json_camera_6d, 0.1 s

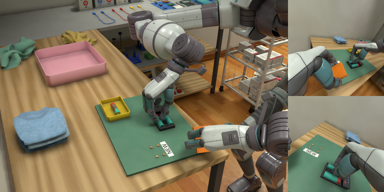R 50 72 1035, 3 88 47, -94 18 -28, 0, tips 22 45 153, 25 69 155, 9 54 88. L 179 123 891, -16 19 97, 98 -12 18, 51, tips 20 -20 153, 30 -91 155, 7 -92 155. Base. Camera 667, -1 -84 -55
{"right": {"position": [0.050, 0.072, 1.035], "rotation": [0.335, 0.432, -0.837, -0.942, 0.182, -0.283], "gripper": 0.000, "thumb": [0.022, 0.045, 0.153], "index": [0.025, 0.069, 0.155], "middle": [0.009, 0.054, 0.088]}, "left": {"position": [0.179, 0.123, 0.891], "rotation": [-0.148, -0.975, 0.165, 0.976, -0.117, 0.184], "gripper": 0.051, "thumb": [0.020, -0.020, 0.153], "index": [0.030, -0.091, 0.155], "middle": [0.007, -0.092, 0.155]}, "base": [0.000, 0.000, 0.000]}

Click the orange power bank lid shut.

{"right": {"position": [0.051, 0.081, 1.042], "rotation": [0.335, 0.438, -0.834, -0.941, 0.192, -0.277], "gripper": 0.000, "thumb": [0.022, 0.048, 0.152], "index": [0.025, 0.065, 0.154], "middle": [0.009, 0.054, 0.086]}, "left": {"position": [0.178, 0.124, 0.891], "rotation": [-0.149, -0.975, 0.165, 0.976, -0.118, 0.184], "gripper": 0.036, "thumb": [0.025, -0.072, 0.135], "index": [0.030, -0.059, 0.145], "middle": [0.006, -0.073, 0.149]}, "base": [0.000, 0.000, 0.000]}
